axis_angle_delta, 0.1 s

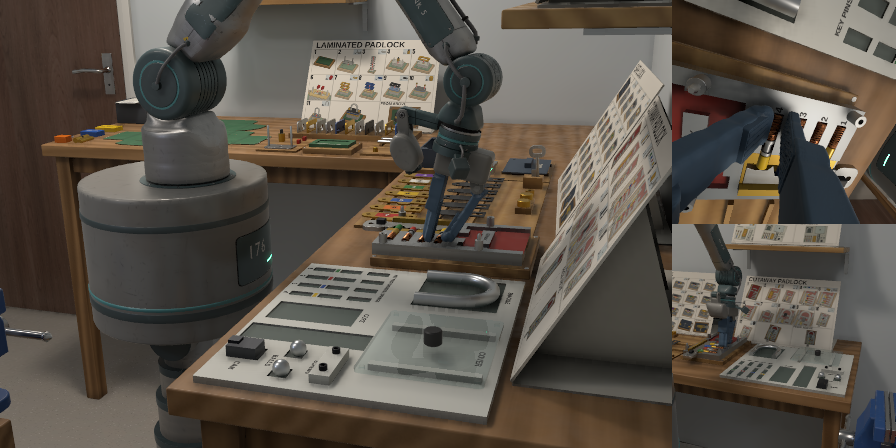R 501 -59 48, -23 0 -97, -97 -1 23, 13. Base. Camera 748 -1232 423, -32 90 -29, 95 32 -3

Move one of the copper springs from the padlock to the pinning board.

position: 0.4 0.0 -0.1; rotation: -0.63 -0.77 0.02 0.1
base: 0.0 0.0 0.0
